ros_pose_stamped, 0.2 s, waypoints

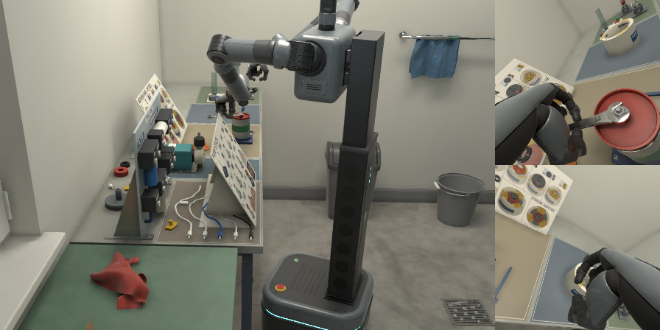R 479 -420 222, 0 0 -100, 100 0 0, 7, tips 17 30 108, 25 63 109, 6 44 75, -13 40 67. L 521 -127 120, 9 -2 -100, -88 48 -9, 2, tips 17 -32 107, 25 -55 109, 6 -45 63, -14 -43 56. Base. Camera -446 2035 949, 34 -85 -41, -93 -37 1
right_pose: {position: {x: 0.4785, y: -0.4195, z: 0.2222}, orientation: {x: -0.706, y: -0.708, z: 0.002, w: 0.000}}
right_gripper: {position: 0.0067}
right_thumb: {thumb_x: 0.0167, thumb_y: 0.0301, thumb_z: 0.1076}
right_index: {index_x: 0.0254, index_y: 0.0629, index_z: 0.1088}
right_middle: {middle_x: 0.0056, middle_y: 0.0436, middle_z: 0.0747}
right_ring: {ring_x: -0.0131, ring_y: 0.0400, ring_z: 0.0665}
left_pose: {position: {x: 0.5214, y: -0.1274, z: 0.1199}, orientation: {x: -0.511, y: 0.858, z: -0.030, w: 0.032}}
left_gripper: {position: 0.0020}
left_thumb: {thumb_x: 0.0167, thumb_y: -0.0316, thumb_z: 0.1073}
left_index: {index_x: 0.0247, index_y: -0.0552, index_z: 0.1086}
left_middle: {middle_x: 0.0056, middle_y: -0.0451, middle_z: 0.0633}
left_ring: {ring_x: -0.0136, ring_y: -0.0432, ring_z: 0.0561}
base: {forward: 0.0000, left: 0.0000, turn_left: 0.000}

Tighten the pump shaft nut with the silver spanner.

right_pose: {position: {x: 0.4786, y: -0.4200, z: 0.2217}, orientation: {x: -0.707, y: -0.708, z: 0.002, w: 0.000}}
right_gripper: {position: 0.0068}
right_thumb: {thumb_x: 0.0167, thumb_y: 0.0295, thumb_z: 0.1076}
right_index: {index_x: 0.0250, index_y: 0.0632, index_z: 0.1093}
right_ring: {ring_x: -0.0132, ring_y: 0.0400, ring_z: 0.0664}
left_pose: {position: {x: 0.5237, y: -0.1304, z: 0.1197}, orientation: {x: -0.500, y: 0.865, z: -0.031, w: 0.032}}
left_gripper: {position: 0.0000}
left_thumb: {thumb_x: 0.0195, thumb_y: -0.0392, thumb_z: 0.1047}
left_index: {index_x: 0.0237, index_y: -0.0487, index_z: 0.1047}
left_middle: {middle_x: 0.0056, middle_y: -0.0446, middle_z: 0.0639}
left_ring: {ring_x: -0.0135, ring_y: -0.0432, ring_z: 0.0561}
